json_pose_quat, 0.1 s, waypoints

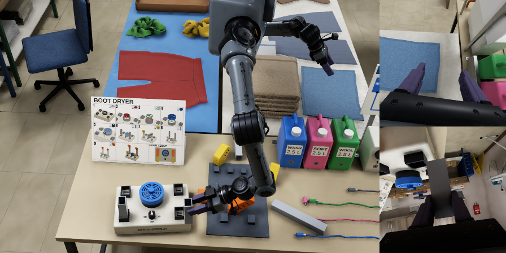R -6 -609 1036, -83 -33 -45, 36 -93 1, 37. L 391 251 1156, 62 6 -79, 8 -100 0, 70. Base. Camera 286 -1536 2383, -22 69 -69, 95 31 0
{"right": {"position": [-0.006, -0.609, 1.036], "rotation": [0.100, 0.838, 0.156, -0.513], "gripper": 0.037}, "left": {"position": [0.391, 0.251, 1.156], "rotation": [0.016, -0.944, -0.039, -0.327], "gripper": 0.070}, "base": [0.000, 0.000, 0.000]}

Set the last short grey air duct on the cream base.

{"right": {"position": [-0.018, -0.600, 1.035], "rotation": [0.099, 0.840, 0.156, -0.511], "gripper": 0.027}}
